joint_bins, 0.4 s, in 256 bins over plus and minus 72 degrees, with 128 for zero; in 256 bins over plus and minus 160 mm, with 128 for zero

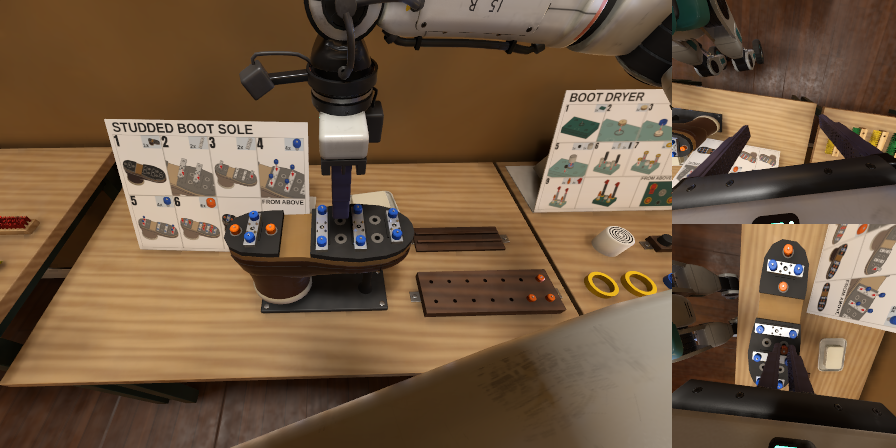R joints 103 34 -91 108 -78 93 0, 412 -118 986, 0 0 -100, 96 -29 0, 13. L joints -10 119 25 109 122 -93 28, 366 381 1088, 0 0 -100, 0 100 0, 128. Torso joints 344. Base. Head -18 52. Camera 142 -23 1305, 59 -19 -79, -31 -95 0

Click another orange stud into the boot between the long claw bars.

127 128 127 128 127 127 128 1 128 128 128 128 128 128 128 255 128 128 128 128 128 128
